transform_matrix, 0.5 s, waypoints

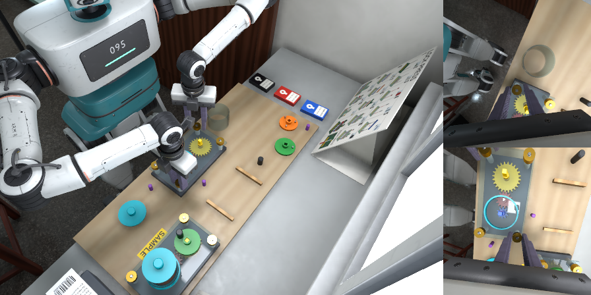R 423 -77 73, 0 0 -100, 100 7 0, 26. L 308 111 73, 0 0 -100, 80 61 0, 36. Base. Camera 820 -324 909, -38 42 -82, 73 68 0
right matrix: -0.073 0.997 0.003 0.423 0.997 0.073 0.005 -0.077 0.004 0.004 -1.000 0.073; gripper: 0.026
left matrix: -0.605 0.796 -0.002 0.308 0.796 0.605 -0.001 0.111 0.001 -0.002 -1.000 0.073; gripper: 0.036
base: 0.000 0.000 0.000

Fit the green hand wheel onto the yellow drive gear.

right matrix: -0.060 0.998 0.003 0.423 0.998 0.060 0.005 -0.077 0.004 0.004 -1.000 0.073; gripper: 0.013
left matrix: -0.670 0.742 0.000 0.325 0.742 0.670 -0.001 0.123 -0.001 -0.001 -1.000 0.106
